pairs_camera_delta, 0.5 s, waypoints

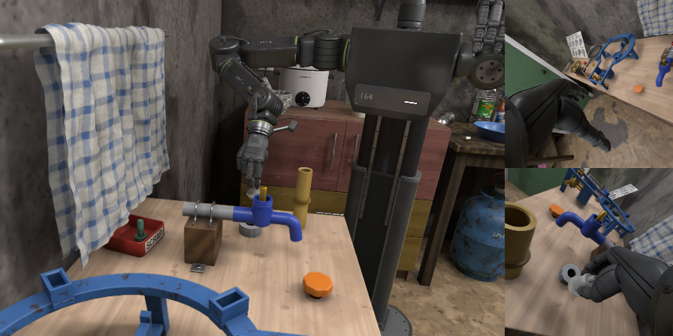R 8 35 894, -6 93 36, -28 33 -90, 18, tips 13 23 104, 20 52 106, 5 54 105, -8 33 52, -18 33 47. L 391 -209 627, -6 93 36, 49 -29 82, 81, tips 13 10 103, 18 -89 104, 3 -89 105, -11 -90 102, -24 -88 86. Base. Camera 1315, 6 -93 -36

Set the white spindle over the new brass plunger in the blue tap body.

R: position x=+14 y=-56 z=-133 rotation rx=+0.3 ry=-7.3 rz=-2.8 grip=-15 thumb thumb_x=+1 thumb_y=+13 thumb_z=-4 index index_x=-2 index_y=-7 index_z=-3 middle middle_x=+0 middle_y=-5 middle_z=-2 ring ring_x=+0 ring_y=+1 ring_z=-4 little little_x=+0 little_y=+1 little_z=-3 | L: position x=+0 y=+0 z=-1 | base forward=+0 left=+0 turn_left=+0.0
